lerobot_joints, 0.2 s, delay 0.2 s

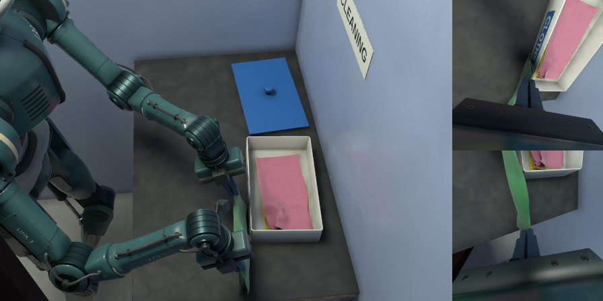R joints 33 21 -8 89 27 -98 91, 566 -292 133, 35 7 -94, 93 13 35, 2. L joints 46 -16 -39 66 9 -92 139, 549 -92 130, 33 -10 -94, 94 12 32, 2. Torso joints 480. Base. Camera 549 -780 1206, -2 60 -80, 100 3 0
{"right_j1.pos": 32.6, "right_j2.pos": 21.2, "right_j3.pos": -8.4, "right_j4.pos": 89.0, "right_j5.pos": 26.7, "right_j6.pos": -97.6, "right_j7.pos": 90.9, "right_grip.pos": 2, "left_j1.pos": 45.6, "left_j2.pos": -16.4, "left_j3.pos": -39.1, "left_j4.pos": 65.6, "left_j5.pos": 8.9, "left_j6.pos": -91.7, "left_j7.pos": 139.5, "left_grip.pos": 2, "t1.pos": 480.1, "forward.pos": 0.0, "left.pos": 0.0, "turn_left.pos": 0.0}

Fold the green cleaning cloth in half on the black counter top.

{"right_j1.pos": 25.6, "right_j2.pos": 22.8, "right_j3.pos": -9.6, "right_j4.pos": 91.0, "right_j5.pos": 27.6, "right_j6.pos": -100.9, "right_j7.pos": 92.3, "right_grip.pos": 0, "left_j1.pos": 38.2, "left_j2.pos": -15.6, "left_j3.pos": -39.9, "left_j4.pos": 68.5, "left_j5.pos": 11.5, "left_j6.pos": -94.0, "left_j7.pos": 141.0, "left_grip.pos": 4, "t1.pos": 481.2, "forward.pos": 0.0, "left.pos": -0.1, "turn_left.pos": 0.0}
